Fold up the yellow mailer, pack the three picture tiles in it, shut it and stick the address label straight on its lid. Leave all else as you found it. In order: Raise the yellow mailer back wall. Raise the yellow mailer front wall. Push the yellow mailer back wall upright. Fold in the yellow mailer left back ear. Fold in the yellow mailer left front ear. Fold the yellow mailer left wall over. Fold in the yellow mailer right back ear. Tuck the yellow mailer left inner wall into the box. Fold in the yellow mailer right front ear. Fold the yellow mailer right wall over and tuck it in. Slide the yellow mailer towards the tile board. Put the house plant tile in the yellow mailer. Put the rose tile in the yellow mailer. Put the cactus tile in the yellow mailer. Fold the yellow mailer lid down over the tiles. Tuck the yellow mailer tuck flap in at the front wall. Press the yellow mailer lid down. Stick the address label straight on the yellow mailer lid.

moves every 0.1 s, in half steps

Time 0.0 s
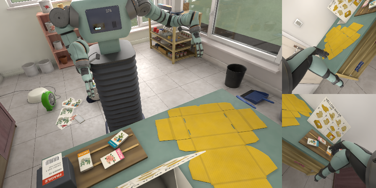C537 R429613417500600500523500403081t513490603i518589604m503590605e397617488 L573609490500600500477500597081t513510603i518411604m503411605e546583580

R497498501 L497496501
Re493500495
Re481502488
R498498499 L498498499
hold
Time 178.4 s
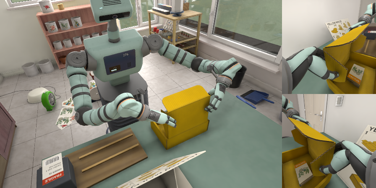C537 R516629373543580543578491439045t513510604i518568605m504567605e420633394 L561629393440580496506509599045t513489604i517432605m503432605e576626483

R485506529476498483500 L484506526472502494500
R483510536472498477500t502502500 L481508534466502494500t501498500
R484512532473498475500 L484512532463504495500
R485516529475496476500t501501501 L485516529463506497500
R486520527475494476500 L486520527465506498500t500499500
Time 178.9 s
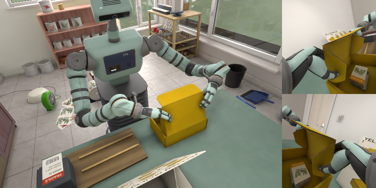C537 R513633380559577524574459447045t514511604i518569605m504567605e412647404 L558633401443577472511541591045t514489604i517431605m503432605e571640496

R487524525473492475500t501501501 L487522525465506498500i500502500
R485526522475492476500i500498500 L489524524465508498500e446558514
R486526520475490474500t500502500 L492526523465510498500
R485528518475488474500i500497500e469528538 L494528521465512498500i501503500
R484528513477486477500e467518526 L497528520467514498500t499499500i501503501
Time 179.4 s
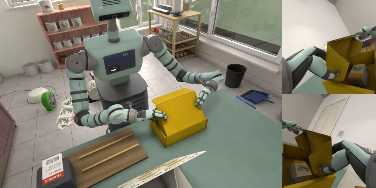C537 R509640386575565513565432467045t514511605i518569605m504567605e404658416 L556640407441565453519568570045t513489604i518431605m503432605e557655501

R484528509478484477500e469510514 L500526517469516497500
R488522504486490486500t499501500i500496499 L500516511479510499500i500504500
R495514502 Lt500500501
R499506502 L499498502t500501500i499504500
R499502502500500500500 Li499503500
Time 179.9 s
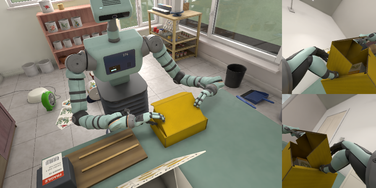C537 R508644386579560512561424477043t513512605i518569605m504567605e399660418 L557643408438559448523577560044t513489605i518433606m503432605e553658500

Rt499499500i500495500
hold
Rt499498500
Rt499497500i500494500
L499490515t500503500i500499500m500498500
R499502502i500494500 L501474545i500498500
Rt499497500 L497460567i500497499m500498500
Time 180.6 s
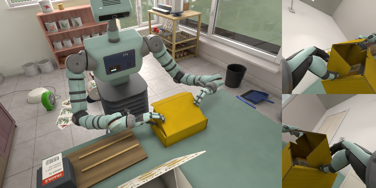C537 R508644386579560512561424477043t513513605i518569605m504567605e399660419 L557642411438559449523576560046t512490604i517432606m503431605e553658504

R499502502t499496500i499494500 L488456572
L480456572500502500500
Rt499495500i499494500 L468458571i500499500
L456462556e485502546
Rt499494500 L445468529e482508521
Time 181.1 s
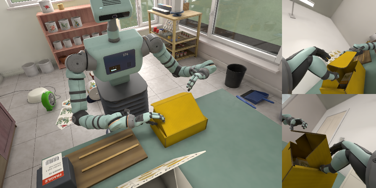C537 R508644386579560512561424477042t513513604i518568606m504567605e399660419 L550630431439560449524576561050t512492604i517429605m503430605e552657521

L436476496e484512496
L429484468e485516471
Rt499494500 L423488453e484518456
L422488450e484516451
Rt499493500 L423488448e481516446
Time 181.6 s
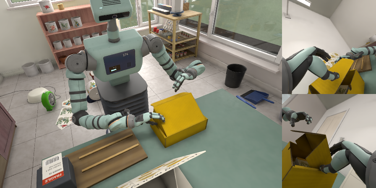C537 R508644386579560512561424477042t513512604i517567606m504567605e399660419 L531626423438560449524576561050t512492604i517429605m503430605e548661514

L423488448e478514443
L435494455e475514451
Rt498492500i500495499 L457508467e474512467
L475520476e475512480
L480522480e478510485
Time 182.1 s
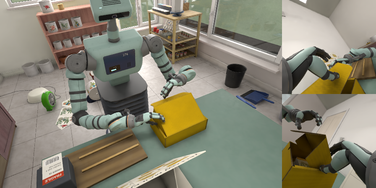C537 R508644386579560512561424477043t513512604i518567605m504567605e399660419 L517627413438560449524576560050t512492604i517429605m503430605e541664504

L482522479e478508485
Rt498491500 L490522475
L497520473
Ri500497500 L504520472
R501504503497498508500 L506516477
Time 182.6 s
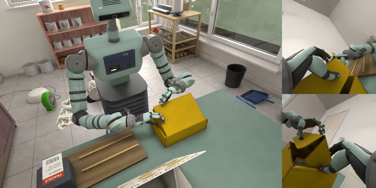C537 R508644386579560512561424477042t513512604i517566605m504567605e399660419 L514633406438560449524576560050t514492604i517429605m503430605e537666500

R505504504491498520500t498490500 L503510491
R507504505487500529500i501498500 L499510502t497500500
R509504505486500533500 L498514506
R509504505485500535500t498488500 L497516503t496499500
R509506505484500537500i500499501 L497520503t496499500
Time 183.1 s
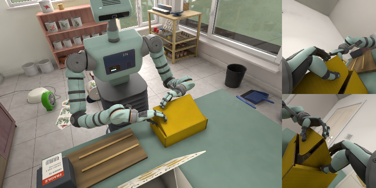C537 R509645387565576506576437485041t513513604i518566605m504567605e402654410 L515638405438560449523576560051t515492605i517429605m503430605e535666501

R508508503484502537500t499488500 L499522504t495499500
R508508503485502535500t499487500i500500501 L499524502e483506506
R508510503486500533500 L500522500e484506503
R506510502487500529500i500500499 L500512500e493502502
R503510499490502522500t499486499 L495498507e499500504
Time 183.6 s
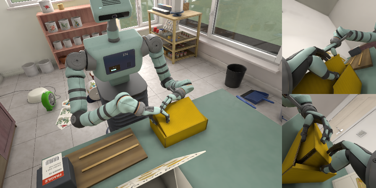C537 R511646388536593493593464492043t512511605i518567606m504567605e409645401 L515644406438560449523576560049t513491605i517429605m503430605e532668503

R501510498493502512500 L488484521e499500515
R499510497498500506500 L490468533e508498520
Rt500498500i500497500m500499500 L502456535t500500499e522494516
Rt501508500i500493500m500497500 L513454528501502496500t502500500e540488506
Rt501517498i500488499m500494499 L520462516506504489500e558478493
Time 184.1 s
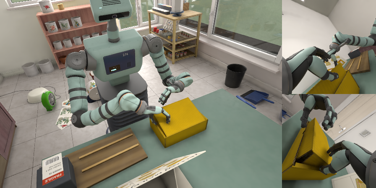C537 R511646388531595490595468493043t513511604i518568605m504566605e410644400 L515636413439561449525575561050t511491604i517429605m503430605e537666507

Rt501516498 L524474504511508483500e568468482
Rt500511499m500495499 L520486499513512477500t501500500
R500502500t501506499 L518492496514512473500
Rt500503499i500494499 L517494495517512472500
Rt500501500i500495500m500500501 L517496495517512472500
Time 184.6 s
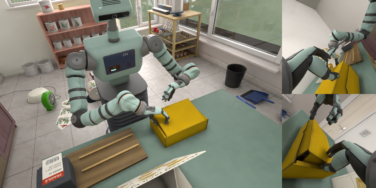C537 R510647387531595490594468493032t513518604i518564605m504560604e410644400 L521633413450579464546559566050t512492604i517429605m503430605e556655501

Rt500499500i500496500m500501501 L517496495515512471500
Ri500497500 L517494495515512469500
Rt500498500i500498500m500501500 L517494494517512470500e546444461
L515496493517512472500
L515496495517512472500
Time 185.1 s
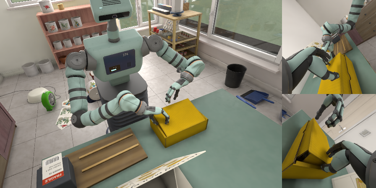C537 R511647388531595490594468493033t512516604i518563605m504561605e410644400 L526633412472594482567533567050t512492604i517429605m503430605e570639492

Rt500498501m500501500 L515496495515512471500
Ri500499500 L515496495515512471500
L515498495517512472500
L515498495515512471500
L512496496513510477500
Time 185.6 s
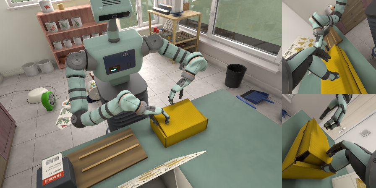C537 R511647388531595490595468493033t512517604i517563605m504562605e410644400 L532633411498600499580502560050t512492604i517429605m503430605e577624483

Rt500497500
L502496501501502496500
L499498502
hold
R498498499 L497504503
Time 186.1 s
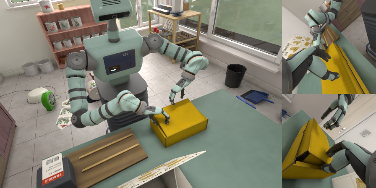C537 R511647388531595490595468493034t512516604i517563605m504562605e410644400 L533633411503600502581496558050t512492604i517429605m503430605e578621481

R496490499 L497518508
R485480495 L497528509e491530512
R468470488i500502500m500503500 L496530511e490532511
R455464484t500497500i500505500m500506500 L494522511
R446458480499502497500 L496510505
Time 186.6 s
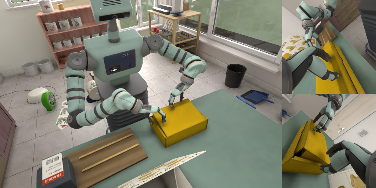C537 R505641385531595490595469492038t512514604i517565605m504564605e405641397 L533640413503600502581497558050t512492604i517429605m503430605e576626484

R441458476495508492500e454496498 L497506503
R436472472491516484500e444520520 L496516505
R434484472487520478500e438534537 L495526507
R434490472485522477500e438540548 L495530507
R434492472486522476500e441542557 L496526505i501500501
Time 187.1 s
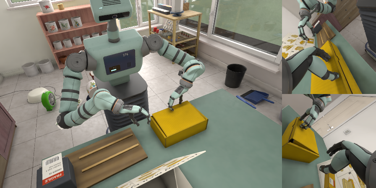C537 R488634377543587476587453483044t512512604i518567605m504568605e389646403 L532646414503600502581497558050t512492604i517429605m503430605e575630486

R434492472484522475500 L499522504
R431494473484524475500t501506500i500495500m500495500 L499516502
R425496477486524476500i500489500m500490500 L499514502
R420498481487522478500i500493500m500490500 L499510502
R413504487486520480500t500504500i500495500m500495500 L499510502
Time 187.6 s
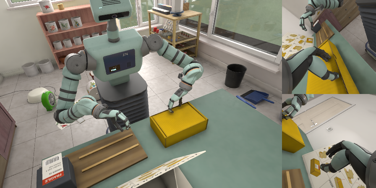C537 R470633370553572456570433475032t513516604i517560605m504561605e373656423 L532649414502600501581497559049t512492604i518429606m503430605e574633488

R410506491486518480500t500503500i500497500m500497500e442516588
R405508493488518481500t500503500 L499510502m501499501
R401508496488518481500t500503500 Lm501498501
R403508497488518481500t500505499i500496499m500498499
R403508497488518481500t500501500i501500500m499500500 L499506502
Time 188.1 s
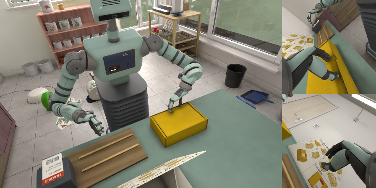C537 R444634367556556439552419473024t513520604i517556605m504557605e355655447 L532649414501600501581498559049t512492604i518430606m503430605e573633488

R402510494488518481500t500503500i500498500m500499500 L499496502i500499499
R402510494488518481500t501509498i500494498m500497499 L499486502m501497501
R401508496489520479500t500500501i500501500m500501500 L499472502
R401508498489520479500 L504462501t500495500i500505500m500505500
R401508496488518481500m500502501 L514458497500502500500i500506501m499505500
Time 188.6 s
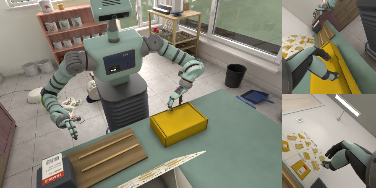C537 R414636365553536423529407477019t513524604i518554605m503556605e340642463 L532645414503600502581496558049t512491604i518430605m504429606e576629486

R402508494488518481500 L530462488499502502500t500495500m499505500
R402510494489518479500t500499500 L549472475497502503500t500496500i500505500m500505499e503486486
R413516494490518481500 L565478468497504503500t501500500i500501500m500501500e498490482
R434524489492514486500 L569482468499504502500t500495499i500504499m500502499
R459536485495510490500 L554484475497504501500t500499500i500502500m500502500
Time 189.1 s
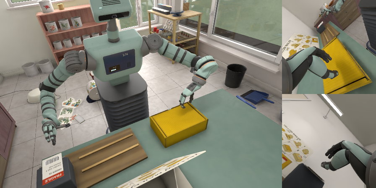C537 R391639363545520413512402483022t513522605i518556605m503557605e338638469 L544638408500600501583499556038t513486604i518436605m504435605e577623482

R486550480 L526492488t500497500i500503500m500502500
R502544482 Lt501490498i500507499m500504499
R505522491 Lt500499500i500501500m500501500
R502504501500500500500 Li500498500
Lt499505501
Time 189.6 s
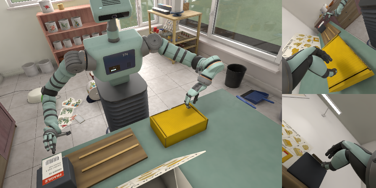C537 R388648359544517412508402484022t513522605i518556605m503557605e341642465 L549637405500600500584500555027t513480604i518441605m504438605e577623481

hold
hold
hold
R502498501 L502498501
L504498501
hold
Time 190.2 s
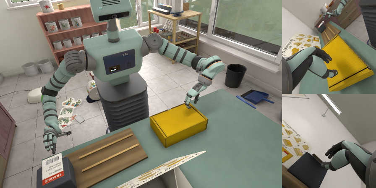C537 R388649359544517412508402484022t513522605i518556605m503557605e341642465 L550637405500600500584500555033t513483604i518438605m504438605e577623481

hold
hold
R508498484
R514498467
R516498468
R513498475
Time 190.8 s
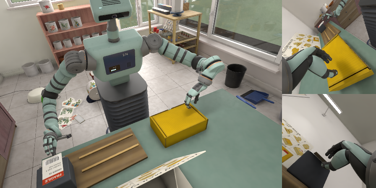C537 R391649354544517412508401484022t513522605i518556605m503557605e343645460 L550637405500600500584500555033t513483604i518438605m504438605e577623481

R512496479 L499496504
R509496482
R505496491
hold
hold
Rt500504500i500498500m500497500
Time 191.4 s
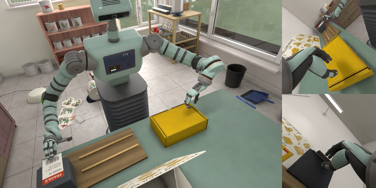C537 R393649350544517412508402484022t513522605i518556605m503557605e344646456 L550637405500600500584500555033t513483604i518438605m504438605e577623481

Rt500506500i500495500m500495500
Rt500506500m500495500
Rt500506500i500495500m500495500
Rt500505500i500495500m500495500
Rt500505500i500495500m500495500
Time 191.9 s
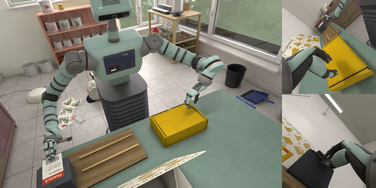C537 R393649350544517412508402484008t513530605i518550605m504550606e344646456 L550637405500600500584500555033t513483604i518438605m504438605e577623481

Rt500506500i500495500m500494500
Rt500506500i500495500m500494500
Rt500503499m500499499
Rt500505497i499497498m500499498
Rt501509496i499495497m500497498
